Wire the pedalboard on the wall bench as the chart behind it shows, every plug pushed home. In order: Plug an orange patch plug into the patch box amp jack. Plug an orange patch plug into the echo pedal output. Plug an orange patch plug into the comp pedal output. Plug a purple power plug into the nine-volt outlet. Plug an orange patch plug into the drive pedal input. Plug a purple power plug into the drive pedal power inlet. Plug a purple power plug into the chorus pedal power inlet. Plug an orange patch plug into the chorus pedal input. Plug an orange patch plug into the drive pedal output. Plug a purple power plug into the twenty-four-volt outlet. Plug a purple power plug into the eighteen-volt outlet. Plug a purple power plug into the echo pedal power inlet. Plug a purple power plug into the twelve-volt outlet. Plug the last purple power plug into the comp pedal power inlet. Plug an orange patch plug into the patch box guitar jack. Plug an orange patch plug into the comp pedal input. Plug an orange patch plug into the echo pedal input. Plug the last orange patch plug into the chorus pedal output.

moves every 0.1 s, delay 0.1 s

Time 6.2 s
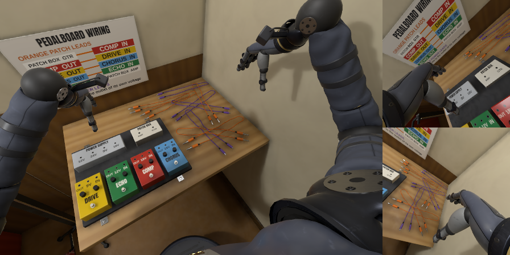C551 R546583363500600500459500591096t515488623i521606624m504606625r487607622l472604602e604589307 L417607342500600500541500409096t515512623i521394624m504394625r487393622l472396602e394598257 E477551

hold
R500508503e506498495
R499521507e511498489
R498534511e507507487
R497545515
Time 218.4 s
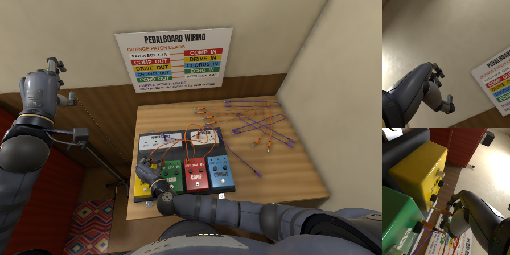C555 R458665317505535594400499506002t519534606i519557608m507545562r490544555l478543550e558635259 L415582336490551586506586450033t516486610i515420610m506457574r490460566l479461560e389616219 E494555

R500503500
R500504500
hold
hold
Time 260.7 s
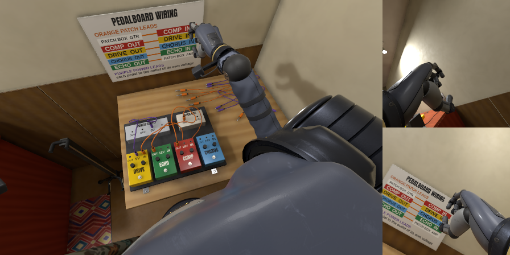C561 R498593378458564564473424559010t518529606i517565608m506543575r490540566l479539559e571627287 L373580282449551570530586459033t516486610i515420610m506457574r490460566l479461560e408615167 E465560

R479471472512493502500
R483476477510494502500
R488484484508496501500
R494491492
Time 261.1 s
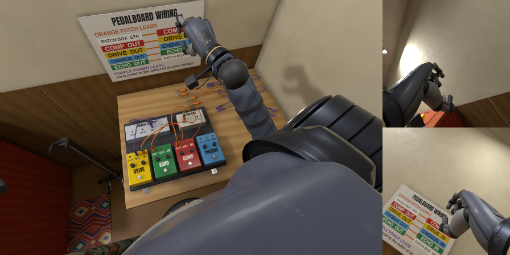C561 R489581367451552570470414543010t518529606i517565608m506543575r490540566l479539559e569629286 L373580282449551570530586459033t516486610i515420610m506457574r490460566l479461560e408615168 E465560

hold
hold
hold
R506507508496500500500
R512516516492500499500
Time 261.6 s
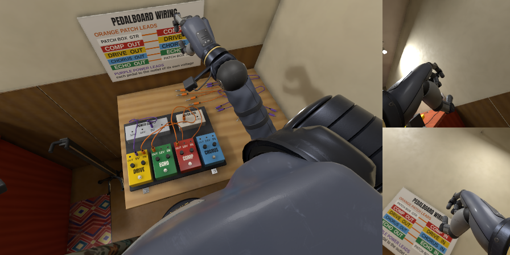C561 R488580366450550570470414541010t518529606i517565608m506543575r490540566l479539559e568629285 L373580282449551570530586459033t516486610i515420610m506457574r490460566l479461560e408615167 E465560

R518523524488501498500
R522527530485501497500
R522529532485501497500
R522530531485502498500
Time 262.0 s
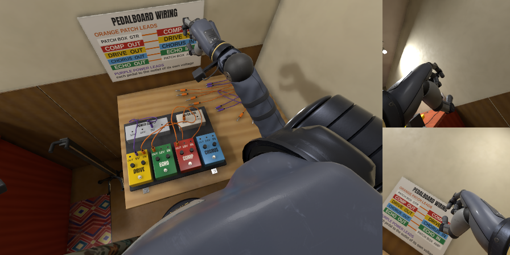C561 R496591377453565559468424557010t518529606i517565608m506543575r490540566l479539559e578623292 L373580282449551570530586459033t516486610i515420610m506457574r490460566l479461560e408615167 E465560

R522530530484502498500
R522529531484501498500
R523529531484501498500
R523529531484501498500
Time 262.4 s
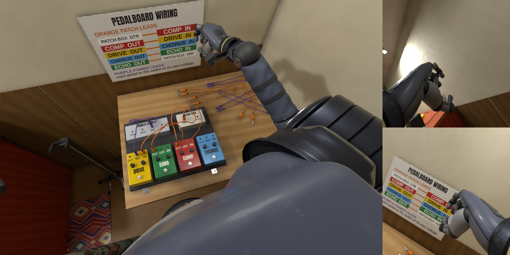C561 R505603389455577545467439572010t518529606i517565608m506543575r490540566l479539559e584617298 L373580282449551570530586459033t516486610i515420610m506457574r490460566l479461560e408615168 E465560

R522529532484501499500
R522530532485502499500
R522530531485502499500
R522530531484501500500
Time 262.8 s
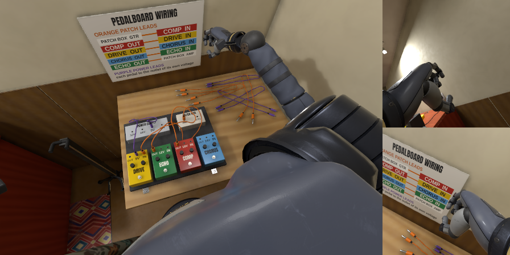C561 R515617402458587526467459585010t518529606i517565608m506543575r490540566l479539559e588608307 L373580282449551570530586459033t516486610i515420610m506457574r490460566l479461560e407615167 E465560

R523530532484501500500
R523530532484501500500
R522530532485502500500
R521529530485502500500
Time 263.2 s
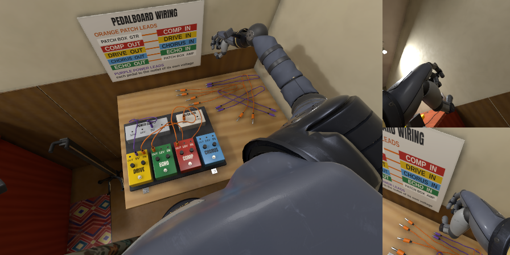C561 R524630416458591504469481593010t518529606i517565608m506543575r490540566l479539559e583602318 L373580282449551570530586459033t516486610i515420610m506457574r490460566l479461560e407615167 E465560

R517524524488501500500
R513518518491501500500
R507511509
R503503503
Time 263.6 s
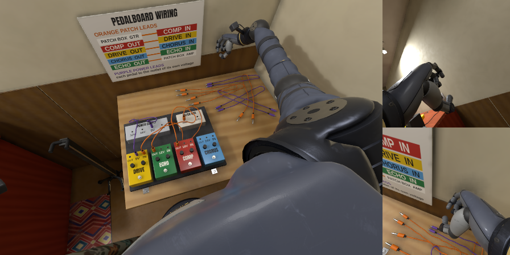C561 R532641426458590488470499595010t518529606i517565608m506543575r490540566l479539559e571596330 L373580282449551570530586459033t516486610i515420610m506457574r490460566l479461560e408615167 E465560

hold
hold
hold
R500503500 L500503500
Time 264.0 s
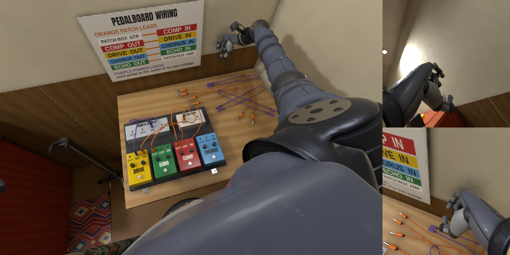C560 R533642427458590487471500596010t518529606i517565608m506543575r490540566l479539559e569595332 L373580282449551570530586459033t516486610i515420610m506457574r490460566l479461560e407615168 E465560

R500509500e499509500 L500509500e500509500
R500516500e499517501 L500516500e498517501
R500521500e499521501 L500521500e499522500
R500525500e498521501 L500525500e504523499
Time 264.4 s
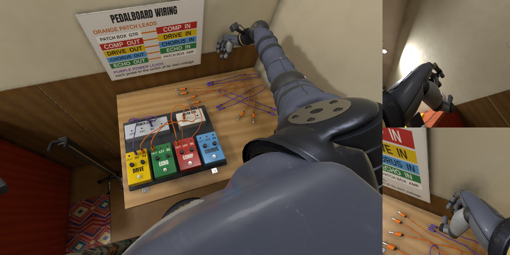C561 R533642427458590487471500596010t518529606i517565608m506543575r490540566l479539559e569597332 L373580282449551570530586459033t516486610i515420610m506457574r490460566l479461560e408616167 E465560

R500526500e498521501 L500525500e505523499
R500522500e499520501 L500522500e501521500
R500519500e500520500 L500520500e499520500
R500519499e500520500 L499520500e499520500
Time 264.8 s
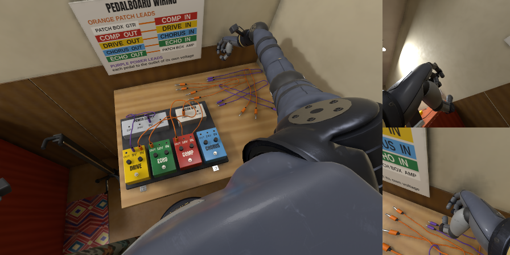C561 R533644427458590488471500596010t518529606i517565608m506543575r490540566l479539559e568596332 L373582282449551570530586459033t516486610i515420610m506457574r490460566l479461560e409616167 E465560

R500518500e500519500 L499518500e499519500
R500518500e500518501 L500518500e499519500
R500518500e500518501 L500518500e499519500
R500519500e500519501 L500519500e500519500
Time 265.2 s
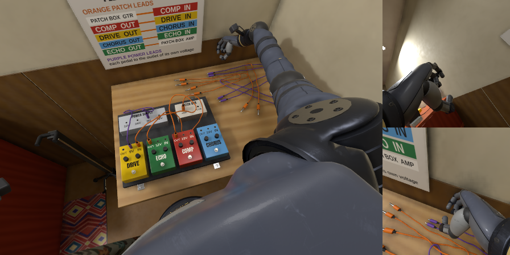C561 R533644427458590488471500596010t518529606i517565608m506543575r490540566l479539559e569597331 L373582283449551570530586459033t516486610i515420610m506457574r490460566l479461560e409617167 E465560

R500519500e500519501 L500518500e499519500
R500519500e500519500 L500519499e499519500
R500517500e501519500 L500517500e498519500
R500513499i500500499e502518500 L500513500e494517501
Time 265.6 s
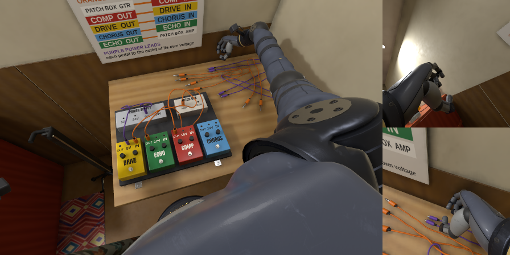C561 R533644427458590488471500596010t518529606i517565608m506543575r490540566l479539559e569596332 L373582282449551570530586459033t516486610i515420610m506457574r490460566l479461560e409615167 E465560

R500507499499500500500e501511500 L500507500e495509501
R500502500
hold
hold
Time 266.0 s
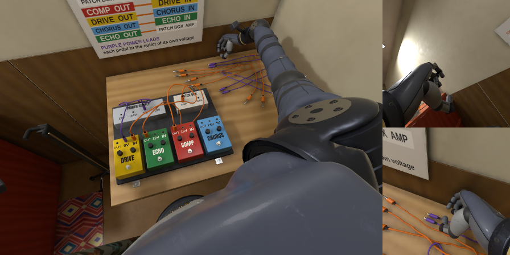C561 R533642427458590487471500596010t518529606i518565607m506543575r490540566l479539559e569595332 L373580282449551570530586459033t516486610i515420610m506457574r490460566l479461560e407614167 E465560

hold
R499500497t500498500i500502500
R498500494499502499500t499490500i499511500 L500500500
R497499491498503498500t497484506i497519508
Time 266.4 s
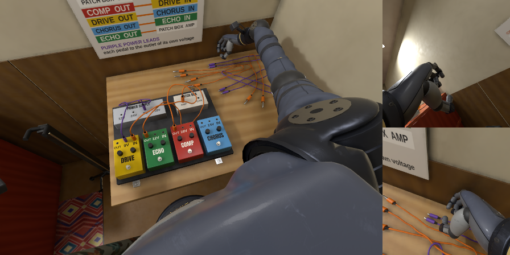C561 R533642426458590487471500596011t518529606i518565607m506543575r490540566l479539559e570596331 L373580282449551570530586459033t516486610i515420610m506457574r490460566l479461560e408614167 E465560

R496498489497503498500t498483513i498523518
R496498488497503498500t500482517i499515516
R496499488497503498500t501489512
R496500489497503498500
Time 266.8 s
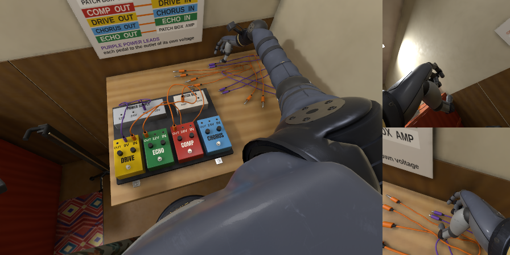C561 R531641422460591486476504597043t516510619i515591624m506543575r490540566l479539559e574598328 L373580282449551570530586459033t516486610i515420610m506457574r490460566l479461560e407614167 E465560

R496499489497503498500
R496498488497503498500t499499500
R495499488497503498500i500501500
R495499488497503498500t499499500
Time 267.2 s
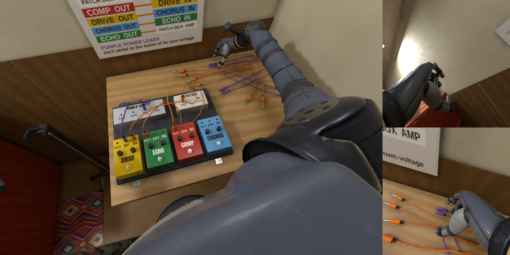C561 R529641417462591484480509598048t516504625i515590625m506543575r490540566l479539559e578599325 L373580282449551570530586459033t516486610i515420610m506457574r490460566l479461560e407614167 E465560

R496499489497503498500
R497499491498502499500
R498501494498501499500
R499511497499501499500
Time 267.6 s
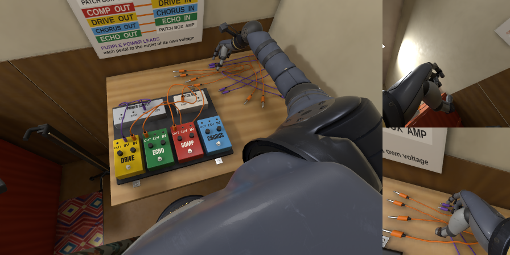C561 R528640412464592482485513598049t515503625i515591625m506543575r490540566l479539559e580599323 L373580282449551570530586459033t516486610i515420610m506457574r490460566l479461560e407614167 E465560

R499520499
R499520499
R500513500
R501508499
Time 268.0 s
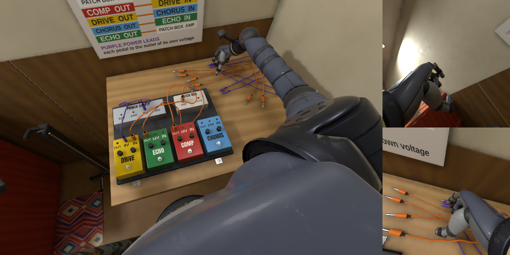C561 R527647411464592481486514598049t515503625i515591625m506543575r490540566l479539559e579602322 L373580282449551570530586459033t516486610i515420610m506457574r490460566l479461560e407614167 E465560

R501505497
R501503491i500499500
R503501485
R504501482
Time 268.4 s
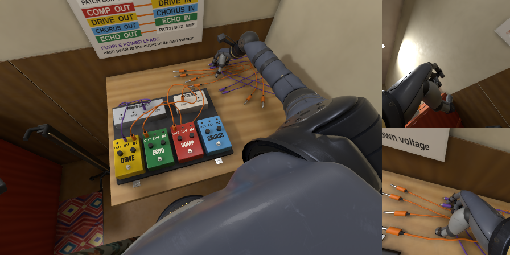C561 R528649409464592482486514598050t515503625i515592625m506543575r490540566l479539559e580603320 L373580282449551570530586459033t516486610i515420610m506457574r490460566l479461560e408614167 E465560

R503501483
R502501490
Ri499498500
hold
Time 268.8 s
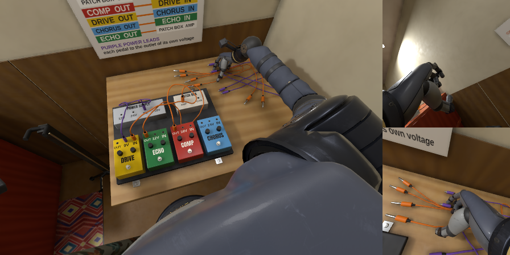C560 R529649403464592482486514598050t515503625i516592625m506543575r490540566l479539559e585603316 L373580283449551570530586459033t516486610i515420610m506457574r490460566l479461560e407615168 E465560

hold
R500497500t500501499i500496496
R500492500499500500500t501506494i501487482
R500487502t501511486
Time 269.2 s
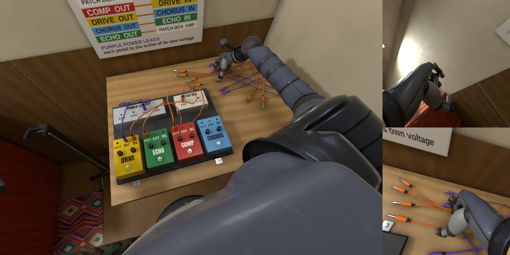C561 R529649403465592482486514598048t515503624i515589625m506543575r490540566l479539559e585603316 L373580282449551570530586459033t516486610i515420610m506457574r490460566l479461560e408614167 E465560

R500485504t500511484i501491488
R501488508501498501500t500509487i501491497
R502492512502497502500t501511494i502488500
R503495515502497502500t501508498i501495500
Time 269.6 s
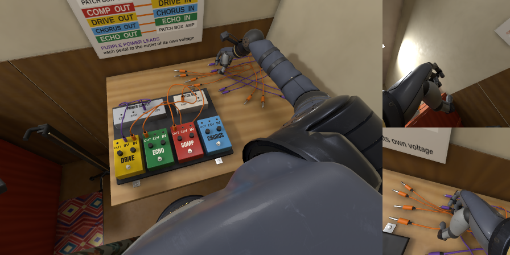C561 R529643405464592481485514598028t516516609i516575608m506543575r490540566l479539559e585601318 L373580282449551570530586459033t516486610i515420610m506457574r490460566l479461560e408614167 E465560

R503495515502498502500t501510500i500495500
R503496515503498502500t500501499i500496498m500500499
R502498515503497502500t500497500i500497500
R503500516503497502500t500500499
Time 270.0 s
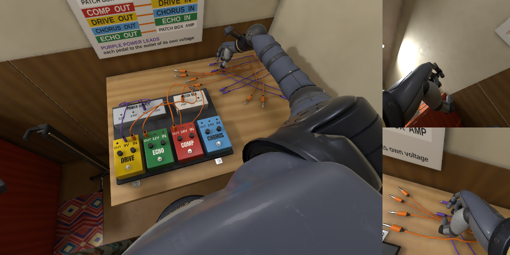C561 R530641411462591483481510598013t517527607i517566608m506543575r490540566l479539559e582600321 L373580282449551570530586459033t516486610i515420610m506457574r490460566l479461560e408614167 E465560

R503501516503497502500t500503500
R503502516503497501500
R503501515503497502500t500503499i501496498
R503501515503498502500t501508497i502490496m500500498r500501498l500501498
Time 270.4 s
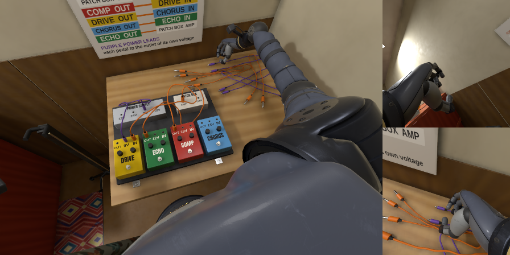C561 R532642419460590485475505597012t517527606i517565608m506543574r490540566l479539559e575598327 L373580282449551570530586459033t516486610i515420610m506457574r490460566l479461560e407614167 E465560

R503501515502498502500t500502499i500498499m500500501r500501500l500500501
R502501513502498501500t500500501i499504501m500500501r500500501l500500501
R501500509502498501500t500497502
R501500504
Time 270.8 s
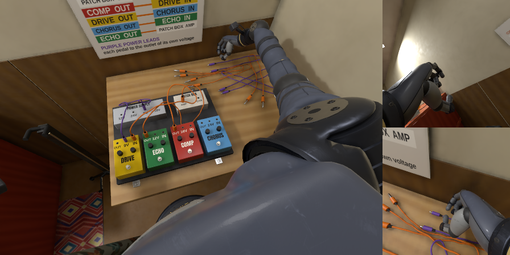C561 R533642425458590486472501596008t517530606i518563607m506543574r490540566l479539559e570596331 L373580282449551570530586459033t516486610i515420610m506457574r490460566l479461560e408614167 E465560

Ri500501501
hold
R500500500
R498502500
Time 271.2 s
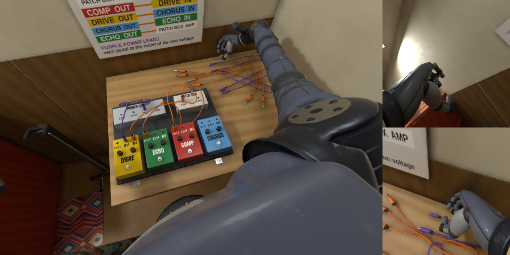C561 R533642426458590487471501596010t517529606i518565608m506543574r490540566l479539560e569596331 L373580282449551570530586459033t516486610i515420610m506457574r490460566l479461560e407614167 E465560

R490512498
R482523496501499499500
R483526496
R488521498
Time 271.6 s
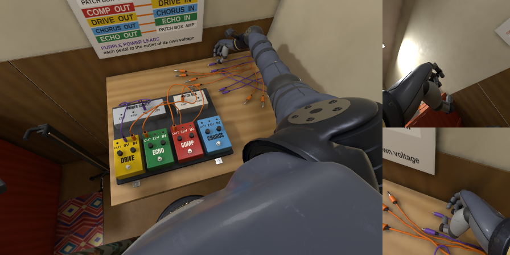C561 R528649425459590487470500595010t517529606i518565608m506543574r490540566l479539560e567598331 L373580282449551570530586459033t516486610i515420610m506457574r490460566l479461560e407614167 E465560

R494515498
R496510498
R499506499
R499504500
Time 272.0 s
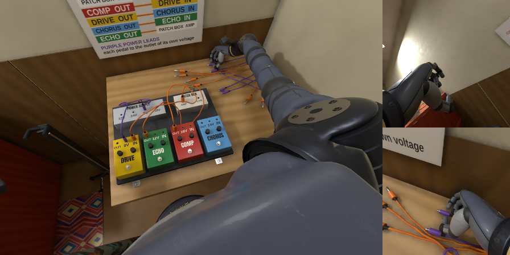C561 R525655424459590487470500595010t517529606i518565608m506543574r490540566l479539560e563600330 L373580282449551570530586459033t516486610i515420610m506457574r490460566l479461560e407614167 E465560

hold
hold
hold
Rt500505500i500495500
hold
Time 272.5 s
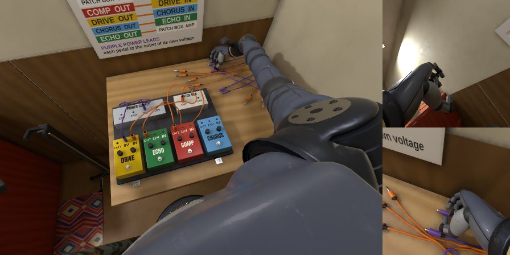C560 R525655424459590487470500595010t518529606i518565608m506543574r490540566l479539560e563600331 L373580282449551570530586459033t516486610i515420610m506457574r490460566l479461560e407615168 E465560

hold
Ri501495500
Ri501495500
Rt500501500
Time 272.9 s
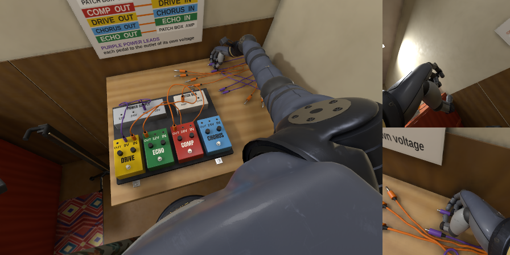C561 R525655424459590487470500595003t518534606i518560608m506543574r490540566l479539560e563600331 L373580282449551570530586459033t516486610i515420610m506457574r490460566l479461560e408615167 E465560

Rt500503500i499500500
Rt500500499i500499499r500500499
Rt500502498i500496498m500500497r500500497l500500498
Rt500502498l501500497
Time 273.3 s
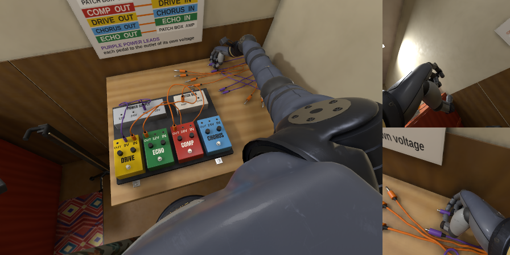C560 R525655424459590487470500595001t518535606i518557607m506543574r490540566l479539560e563600331 L373580283449551570530586459033t516486610i515420610m506457574r490460566l479461560e408615168 E465560

Rt500503499m500500497r500500497
Rt500504499i500496499m500500497r500500497l501501497
Rm500500497r500500497
Ri501496499m500500497r500500497l500500498
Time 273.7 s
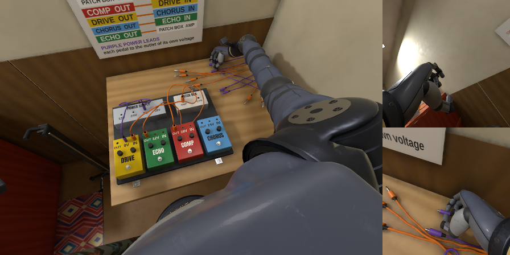C561 R525655424459590487470500595000t518535605i519556607m506544570r490540562l479540556e563600331 L373580282449551570530586459033t516486610i515420610m506457574r490460566l479461560e408614167 E465560

Rm500500497r500500497l500500498
R501499500t501509496i502491496m500500497r500501498
R501496500500500501500t502516492i503486491
R501488500t502518490i503484489m500501498r499501498l500501499
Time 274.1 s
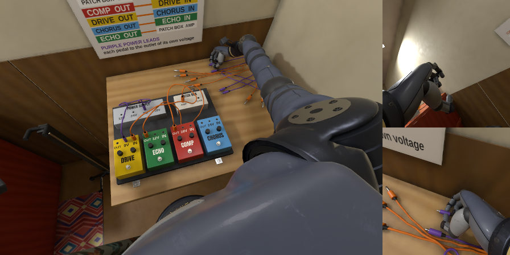C561 R525655424459590487470500595000t518535606i519555608m507544567r490540559l479540554e563600331 L373580282449551570530586459033t516486610i515420610m506457574r490460566l479461560e408614167 E465560

R502478500t502513493i502488492m500501497l500501498
R504472501t501508496i502492495r500501498
R506469502m500501498r500501498l500501498
R505475501
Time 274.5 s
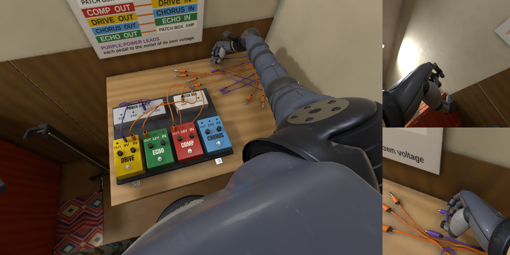C561 R526646425458590487470500595000t518536606i519555608m507545563r490541557l478541552e568598330 L373580282449551570530586459033t516486610i515420610m506457574r490460566l479461560e407614167 E465560

R502488501r500501499
R500498500
hold
hold
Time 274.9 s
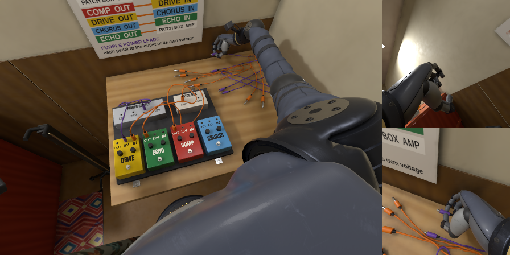C561 R527641425458590487470500595000t518536606i520556608m507545563r490542556l478542551e569597330 L373580282449551570530586459033t516486610i515420610m506457574r490460566l479461560e408614167 E465560

R505491499501496498500
R510482498503491495500
R514474498505488493500t501510495i501490494r499501500
R516469497506486492500t501509496i501491495
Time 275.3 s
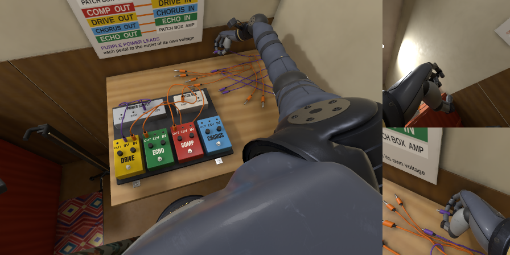C561 R530636424464592486462499592000t518536606i520556608m507545563r490542556l478542551e570595331 L373580282449551570530586459033t516486610i515420610m506457574r490460566l479461560e408614167 E465560

R518466496507484492500
R518467496507484492500e514481504
R518467496507485491500
R518467496507485491500
